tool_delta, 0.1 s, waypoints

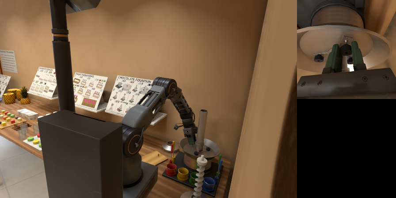R 304 576 1030, 27 95 -15, 48 0 88, 23. Base. Camera 727, 1 28 96, 100 -4 0

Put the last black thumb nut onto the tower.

R504500511500500501494 B500500500
